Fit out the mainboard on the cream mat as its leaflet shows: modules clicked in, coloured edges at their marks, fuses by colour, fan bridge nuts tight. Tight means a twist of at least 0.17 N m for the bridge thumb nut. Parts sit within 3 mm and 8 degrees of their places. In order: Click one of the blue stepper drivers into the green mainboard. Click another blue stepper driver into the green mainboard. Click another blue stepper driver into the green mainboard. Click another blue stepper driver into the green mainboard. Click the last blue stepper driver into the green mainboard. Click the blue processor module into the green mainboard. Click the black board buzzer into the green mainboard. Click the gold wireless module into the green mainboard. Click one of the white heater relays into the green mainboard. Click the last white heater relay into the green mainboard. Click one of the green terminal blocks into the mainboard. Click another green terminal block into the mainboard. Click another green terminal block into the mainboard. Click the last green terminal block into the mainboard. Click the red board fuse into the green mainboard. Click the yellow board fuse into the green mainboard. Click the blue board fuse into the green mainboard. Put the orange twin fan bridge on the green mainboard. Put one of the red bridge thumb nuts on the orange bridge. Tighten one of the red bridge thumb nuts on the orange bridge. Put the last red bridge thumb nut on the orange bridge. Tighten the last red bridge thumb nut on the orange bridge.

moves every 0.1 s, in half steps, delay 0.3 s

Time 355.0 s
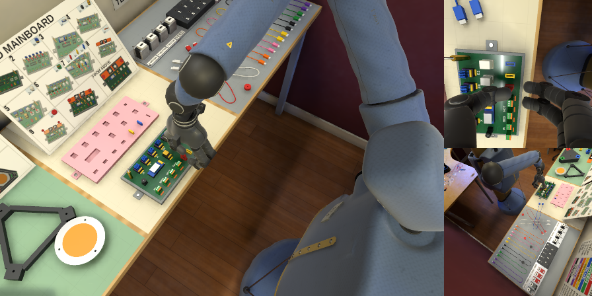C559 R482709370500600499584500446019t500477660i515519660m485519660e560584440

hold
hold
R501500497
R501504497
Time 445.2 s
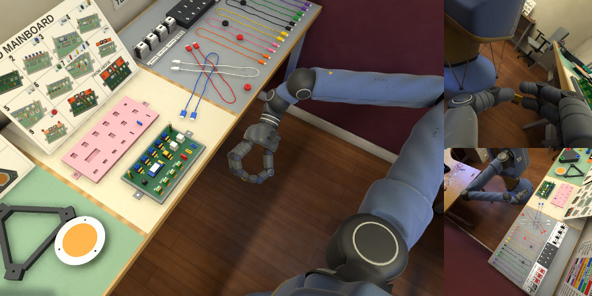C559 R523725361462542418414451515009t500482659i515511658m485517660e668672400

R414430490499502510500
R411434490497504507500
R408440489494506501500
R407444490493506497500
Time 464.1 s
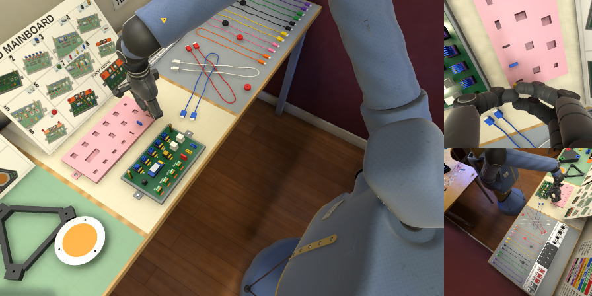C559 R451706411499600508445493583000t500490657i515504656m485501657e552571420

R506496491i500497499
hold
R501496497500500500500t500504497i500499500m500499500
Rt500501500i500502502m500502502
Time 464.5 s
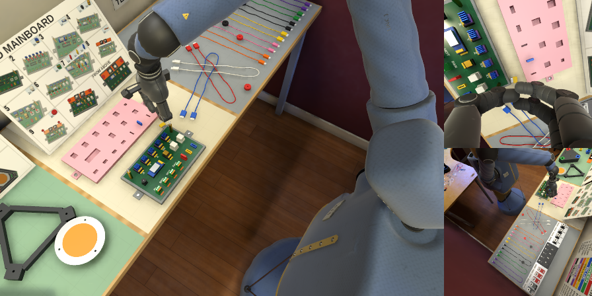C559 R458699404497600509446490584000t500492657i515504657m485502657e562565419

Rt500499500i500503502m500504502
Rt500499500
Ri500501501
Rm500501501
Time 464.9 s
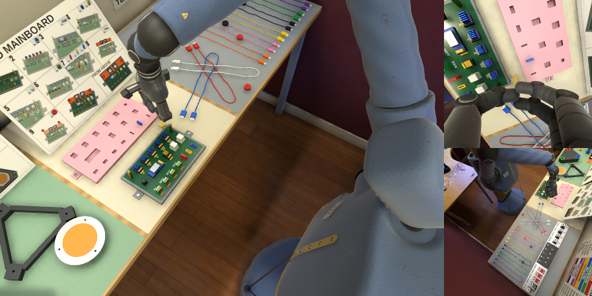C559 R458699404497600509446491584000t500491658i515505658m485503658e562565419

R500500500501504502500t500499500i500502501m500501501
R500504500499510503500t500495500i500507501m500507501
R500508500497520507500t500490500i500512501m500512501
R498510501495534510500t500490500i500512500m500513500e508528547
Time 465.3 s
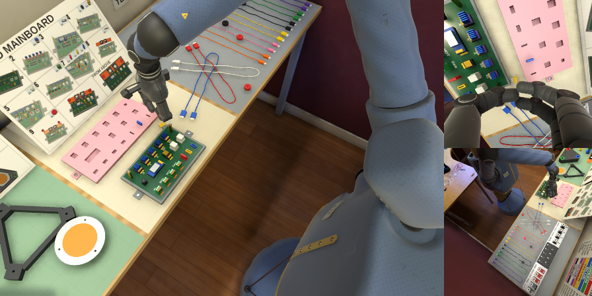C559 R458699404497600509446491584000t500490658i515506659m485506659e562565419

R499512503495548515500e512550575
R500514504496560519500m500504500e514552576
R501516502497566521500i500501500
R501514497499568522500
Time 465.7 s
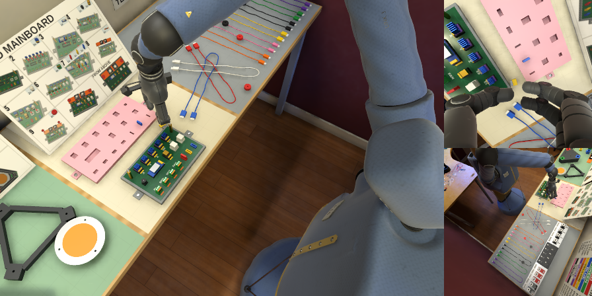C559 R458701405493599508464490593015t500480658i515518660m485518660e563568424

R499518498502566522500
R499522498507564522500
R500526500506554517500e472506489
R501528497506540513500e468506487
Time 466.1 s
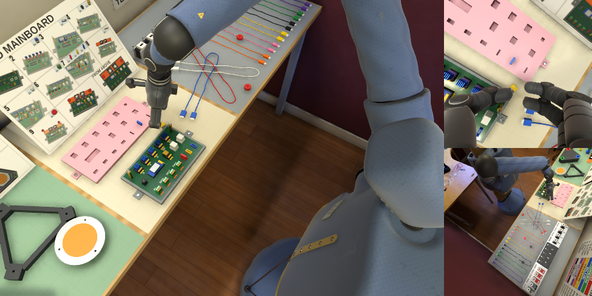C559 R458705405483598512513490599019t500479658i515520660m485520660e565576436

R501526497505524508500
R501524497502510503500
R501514497
R500504500
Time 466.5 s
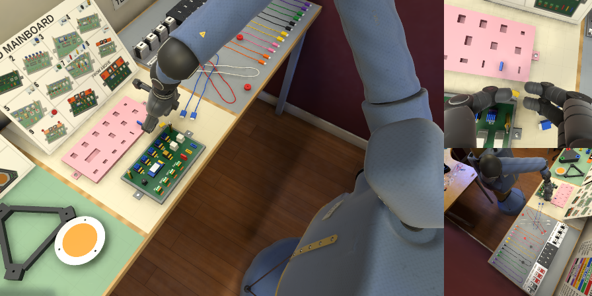C559 R457711406478595523548489587019t500479658i515520660m485520660e561577434

hold
hold
hold
hold
R501500494
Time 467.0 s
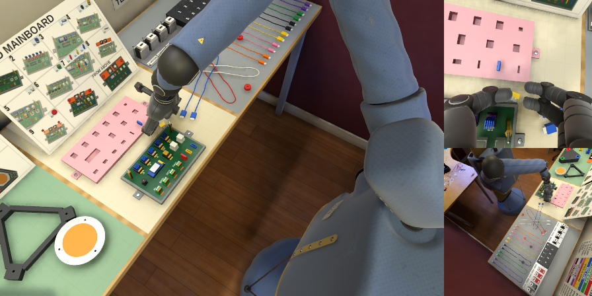C559 R457714406478595524550489586019t500479658i515520660m485520660e558579435

R505504492
R505506492503502501500
R503508493
R500510496
R500508500
R498506501
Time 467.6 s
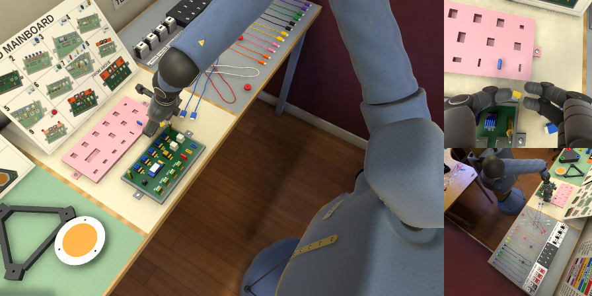C559 R458715405478594525550489586019t500479658i515520660m485520660e557579434

R500504500
R499504498
R499502498
hold
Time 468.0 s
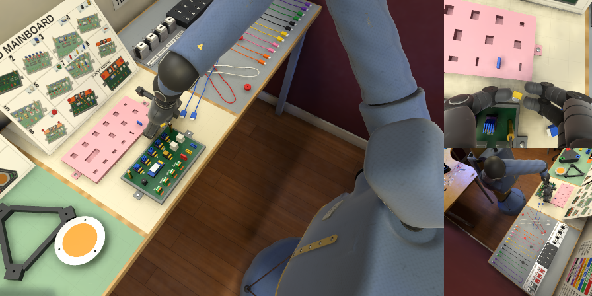C559 R458717405478594525550489586019t500479658i515520660m485520660e556580434

hold
Rt500501500
Rt500503499i500498499m500499499
Rt500504500i500497500m500497500
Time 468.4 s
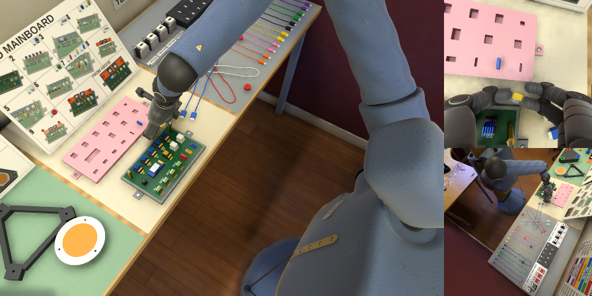C559 R457718406478594525550489586019t500479658i515520660m485520660e555581435

Rt500501500i500499500m500499500
Rt500501500i500499500m500499500
Rt500499500
Rt500501500i500499500m500499500
Rt500501501i500498501m500498501
Rt500501500i500499500m500499500
Rt500501500i500499500m500499500
R503498501i500499499
R505498504t500502499i500498499m500498499
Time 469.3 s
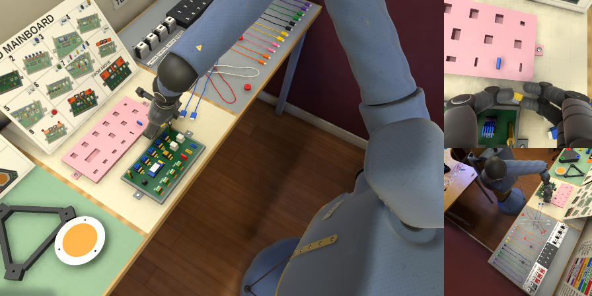C559 R457718406478594525550489586013t500482658i515517660m485517660e555581435

R507498512
R511498517i500499500m500499500
R512498519
R512498519
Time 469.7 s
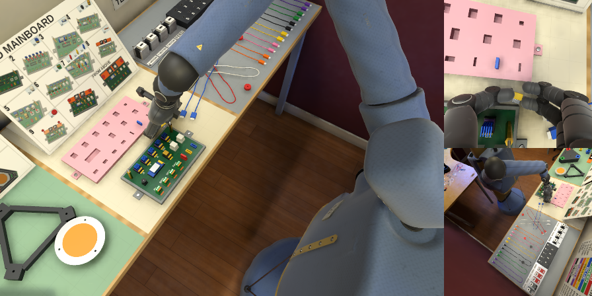C559 R458718406478594525550489586011t500482658i515516659m485517660e556581435

R507498515e514502510
R505498508e508502505
Rt500501500e502502503
Rt500499500m500499500
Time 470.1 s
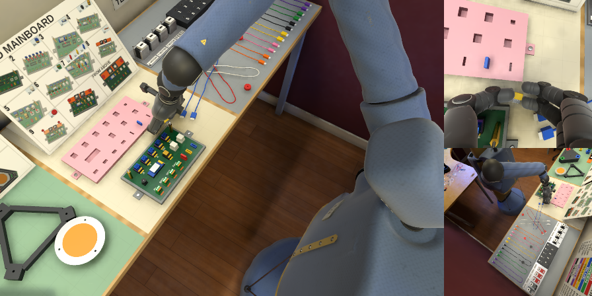C559 R460718410478594525550489586011t500483658i515515659m485517660e559581438

Rt500498500i500502500m500502500
Rt500497500i500503500m500503500
Rt500497500i500504500
Rm500502500
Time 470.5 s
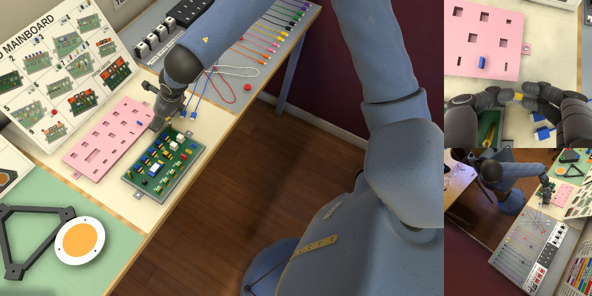C559 R461718412478594525550489586011t500483658i515515659m485517660e560581438

hold
Rt500499500i500501500
hold
hold
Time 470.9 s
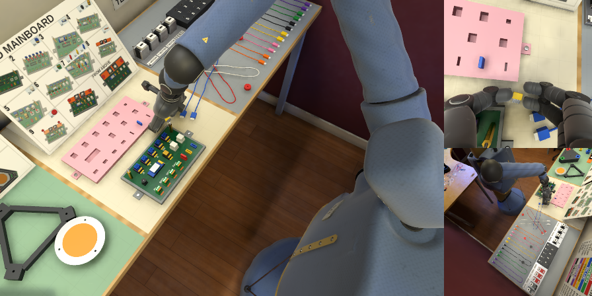C559 R461718412478594525550489586018t500479658i515519659m485520660e560581438

hold
R500498500493498493500
R498498501486494485500e504536537
R497498502478492480500e500556552
R495500503475490475500
R495500503474490474500
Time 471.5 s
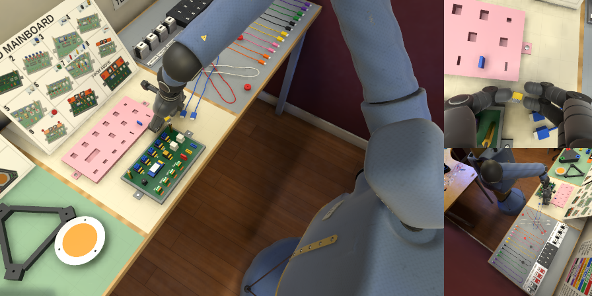C559 R461718412481596522549490587019t500479658i515520659m485520660e560582439

R496500498478492476500
R499502498486496485500
R499502498
hold
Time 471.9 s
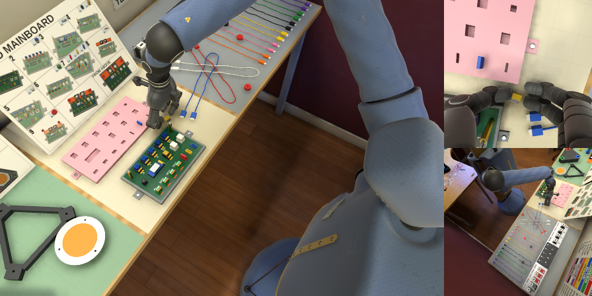C559 R460719412497600504542498591019t500479658i515520659m485520660e559590446

R501500497
hold
hold
hold
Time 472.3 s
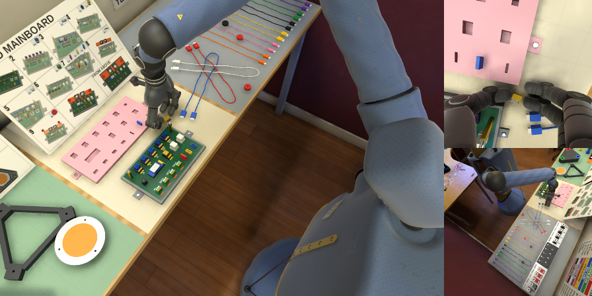C559 R460719412501600499540500591019t500479658i515520659m485520660e557592447

R502500499
R502502499t500504500i500497500m500496500
Rt500505500i500496500m500495500
R501502497
Rt500503501i500496501m500495501
Rt500499500i500501500m500499500
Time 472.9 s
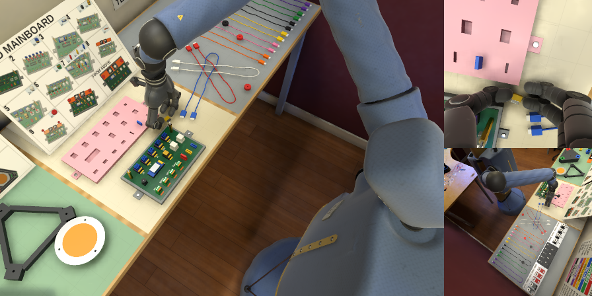C559 R460720412501600499541500591015t500480658i515518659m485518660e557592447

Rt500501499i500500499m500498499
Rt500503498i500499499m500496498
Rt500503498i500498499
Rt500504498i500497499
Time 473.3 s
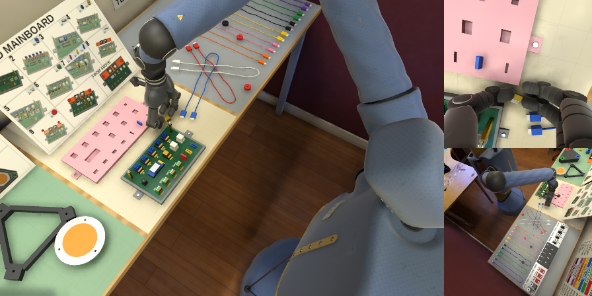C559 R460720412501600499541500591012t500482658i515516660m485517660e557592447

Rm500495498
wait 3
R499498498
R501494497
R501490497
R502484499
R502482499
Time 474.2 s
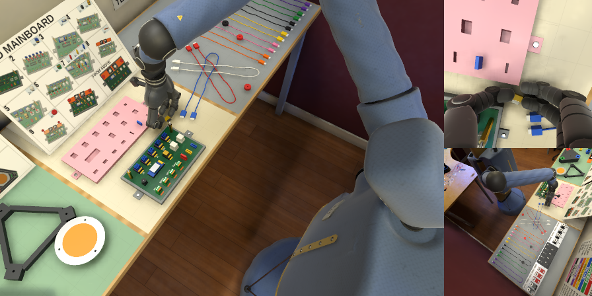C559 R460720412501600499540500591010t500482658i515513658m485517660e557592447

R501482497
R501482497
R501484497
hold
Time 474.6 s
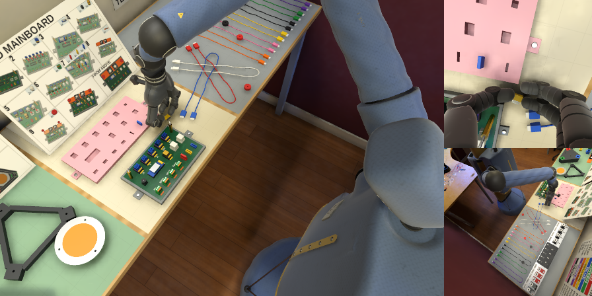C559 R460718412501600499541500591010t500483658i515513658m485517660e558591446

hold
R499498498
hold
hold
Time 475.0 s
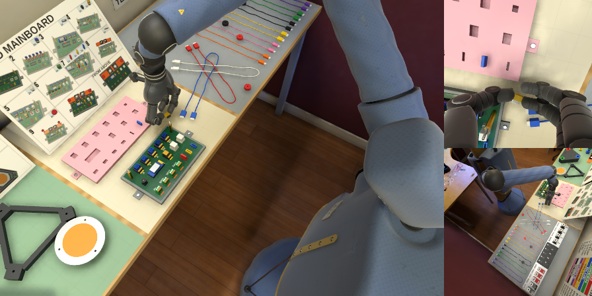C559 R460715412501600499541500591010t500483658i515513658m485517660e559590446

hold
R501486497
R501474497500502500500
R498466497500514500500
R498466497500532500500
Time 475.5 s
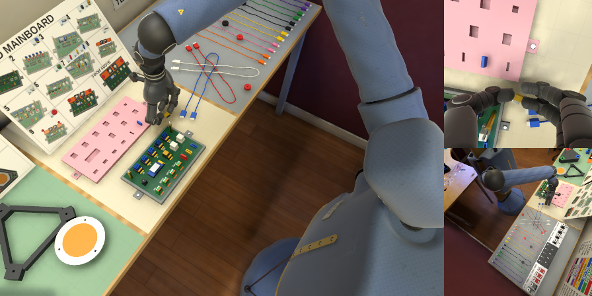C559 R460715412501600499541500591010t500483658i515513658m485517660e559590446

R496468498502554499500
R494472499502572499500e497506502
R493476497502582499500e493510504
R495480496502586499500e492516510
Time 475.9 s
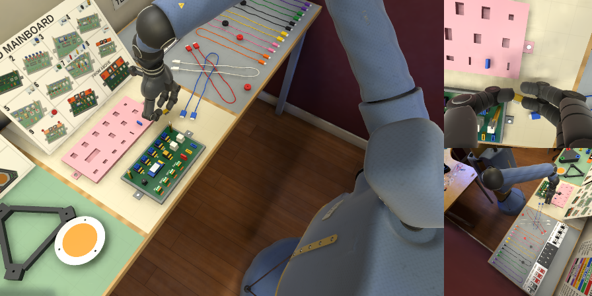C559 R460709412501600499551500586010t500483658i515513658m485517660e560588445

R495484496500586500500e491520513
R493488497500586500500e493520511
R493488497502586499500e494498494
R495490496502586499500e494492490
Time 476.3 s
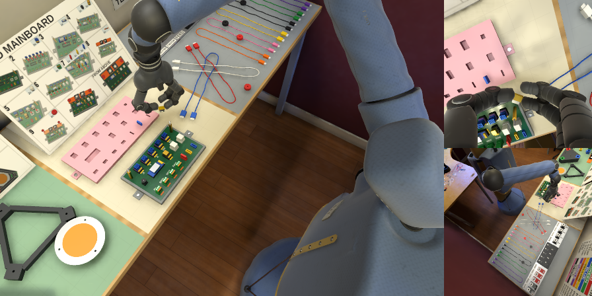C559 R459704412501600499589499545010t500483658i515513658m485517660e560590446

R495488496502586499500e496502500
R496490498500586500500e495512508
R496492498500586500500e498496497
R495494496500586500500e497498495
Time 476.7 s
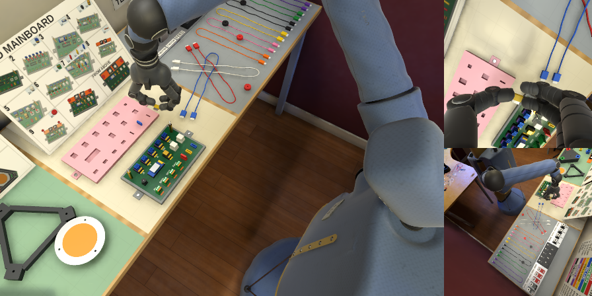C559 R457702412502600499599498483010t500483658i515513658m485517660e559590446

R494492494503586501500
R493494497501586502500e495508503
R494494499498586501500e504498502
R496494498494584501500
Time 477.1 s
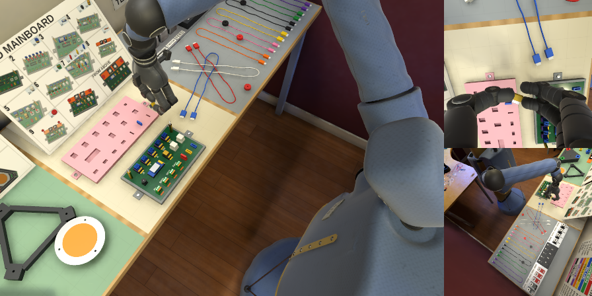C559 R456701411501600498569498428010t500483658i515513658m485517660e558590446

R496496498490584504500e515534535
R494498499484584505500
R494498499480584506500
R496498500476582503500e536560562
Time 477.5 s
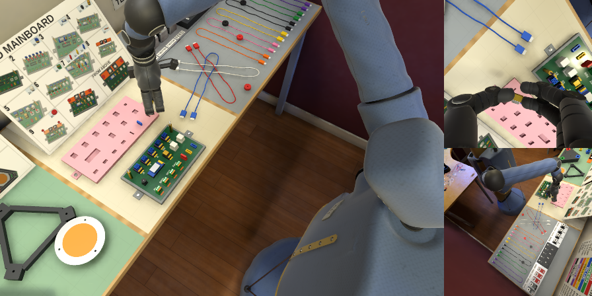C559 R455700411500600497514497401010t500483658i515513658m485517660e559591447

R497500499473572503500
R498498497472564504500
R496500498468562501500
R496500500460566499500
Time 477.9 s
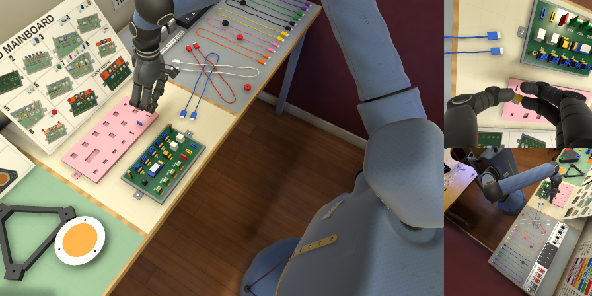C559 R454701411492599486454484413010t500483658i515513658m485517660e565602458

R496504500451568497500
R497506502446566496500
R497506499441560497500
R497508499436552495500t500504499m500494497
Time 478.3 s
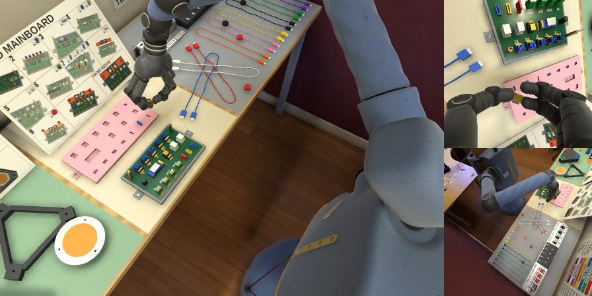C559 R452701411481593470420467450010t500483658i515513658m485517660e575617470

R494510499435544498500
R494512499439530500500
R494512499444520504500e565616525
R494514499446514508500e559608515
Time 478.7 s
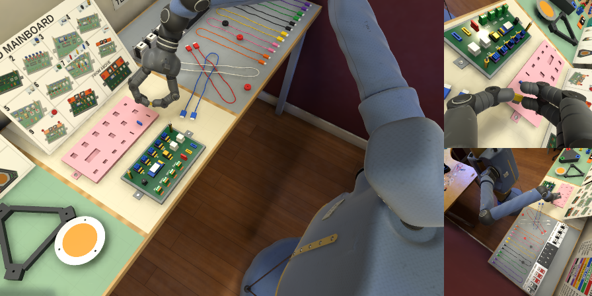C559 R451702411465577446408461505010t500483658i515513658m485517660e589642483

R493520497453508515500
R493524497457502522500
R493526497468500520500
R496526498482498513500
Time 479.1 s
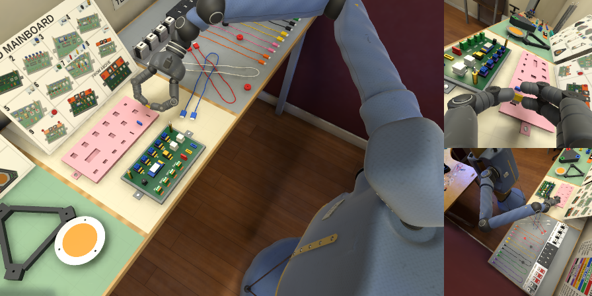C559 R450705411453550427412469536010t500483659i515513658m485517660e602665488

R497516495493498507500
hold
R501500497
hold
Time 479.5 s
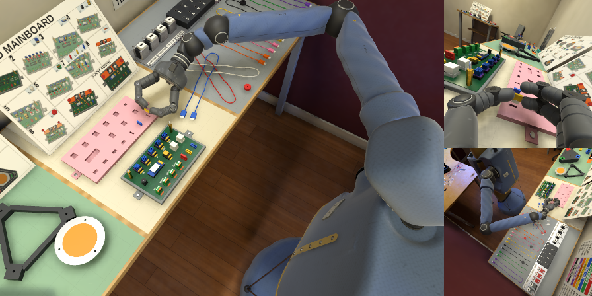C559 R448710411448528419416468543010t500483659i515513658m485517660e608682489

R501498497500502500500
hold
R501498497
R499500498499498498500
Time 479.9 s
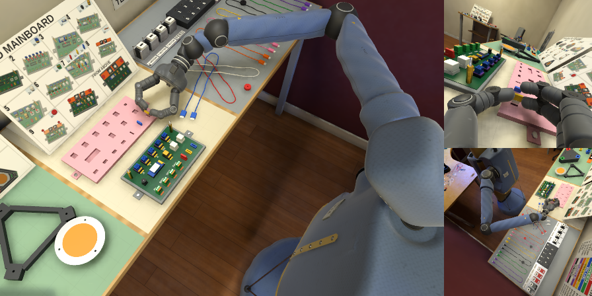C559 R448711411448526419416468544010t500483659i515513658m485517660e608683489

R498504497
R498504497499500498500
R499504498499500498500
R500504500
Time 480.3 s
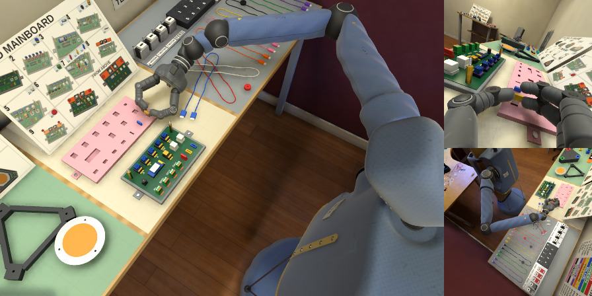C559 R448711411448526419416468544010t500483659i515513658m485517660e608684489

R500504500
R501504497
R501502497
hold
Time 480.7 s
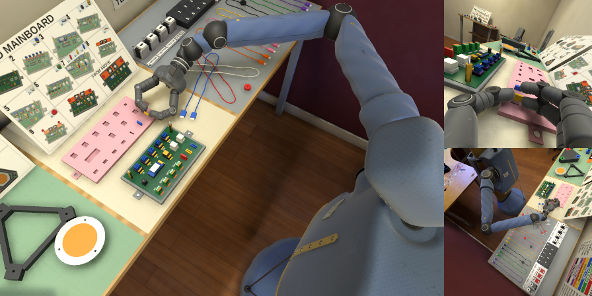C559 R448713411448526418415470544010t500483659i515513658m485517660e607684489

hold
Rt500503498i500499500m500495499
Rt500501500i500499500m500499500
Rt500499500i500501500m500501500
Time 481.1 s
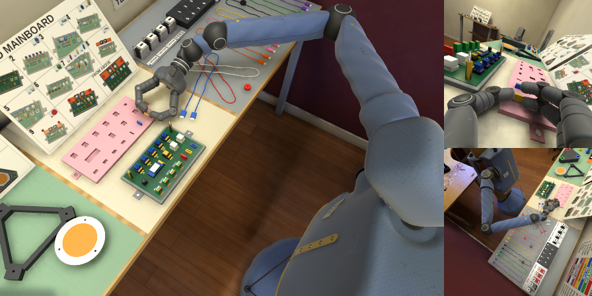C559 R448714411448526418415470544010t500483659i515513658m485517660e607685489

Rt500497500i500503500m500503500
Rt500496500i500505500m500504500
Rt500495500i500507501m500504500
hold
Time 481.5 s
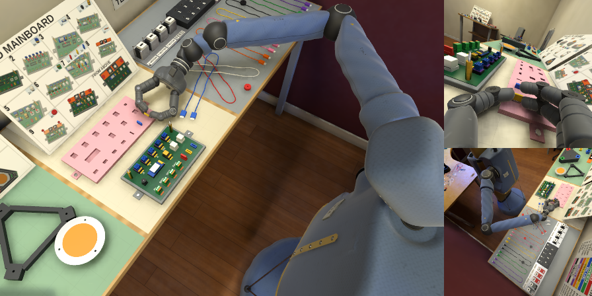C559 R448714411448526418415470544010t500482659i515512658m485517660e607685489

Ri500504502
hold
Ri500502501
Ri500501500
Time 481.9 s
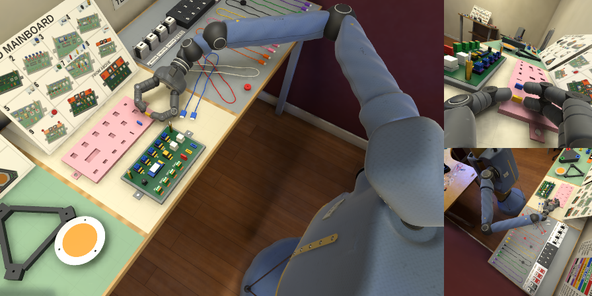C559 R448714411448526418415470544020t500477659i515519659m485521660e607685489

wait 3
R504486502
R506474506
R510464508507502496500
R509460506517504489500
R505460504534508479500e479436501
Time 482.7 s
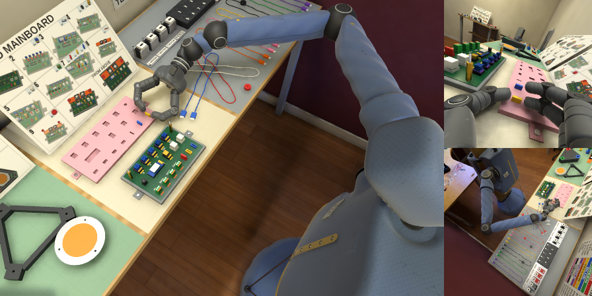C559 R448712411448526418415470544022t500477659i515521660m485522660e607685489

R502468499545508470500e448432497
R501474497553506467500t500501500m500499500e418438490
R499482498552498470500e400424480
R500486496550490471500
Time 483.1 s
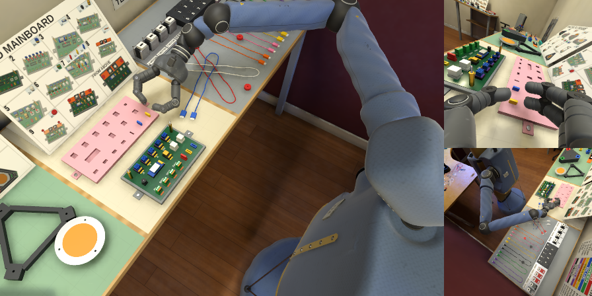C559 R449705413449544426414472543022t500477659i515521660m485522660e607676489

R499486494551484473500
R497486495558474476500
R497488495562464478500
R497490492565454483500e382368420
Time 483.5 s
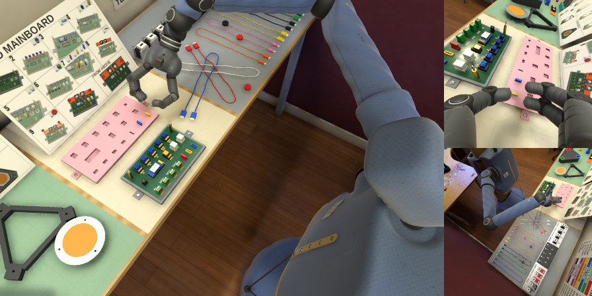C559 R450703414463575446408477531021t500477659i515521660m485521660e590660486

R498494489565440490500e401374418
R499496491561426500500e429388424
R500498493549416507500e462420446
R501500494536410508500e493438467
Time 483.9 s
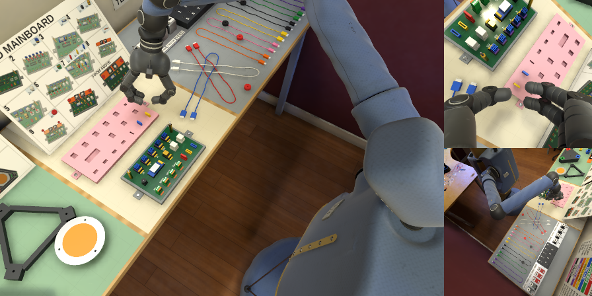C559 R450702414485596475402483495021t500477659i515521660m485521660e566634474

R502504499519410507500e517434475
R501502497509412504500
R501500497504414502500
R499504498501416502500
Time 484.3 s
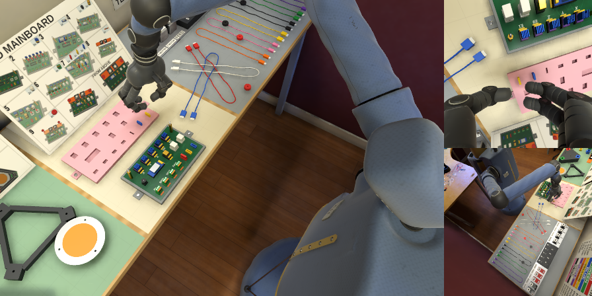C559 R450702413487599498425489434021t500477659i515521660m485521660e558616462

R500504500498414501500
R499502498499410498500
R499504498499408498500
R498504497500408500500e480484479
